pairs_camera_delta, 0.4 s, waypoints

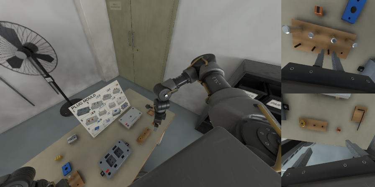R 119 211 682, -1 72 69, 29 -66 69, 110. L -393 533 490, 0 73 69, 63 -54 57, 24. Base. Camera 771, 0 -72 -69

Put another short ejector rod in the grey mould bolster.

L: position x=+0 y=+3 z=+4 rotation rx=+0.0 ry=+0.0 rz=+0.0 grip=-24 | base forward=+0 left=+0 turn_left=+0.0
